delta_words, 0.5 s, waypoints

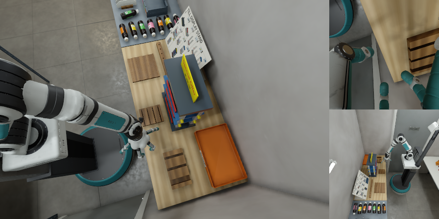R -85 870 74, 14 96 -25, 54 -28 -79, 67, tips 0 -42 147, 112 -36 129, 24 34 147, -24 34 147, -112 -36 130. Base. Camera 1026, 3 95 31, 100 -3 0

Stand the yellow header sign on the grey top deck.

done
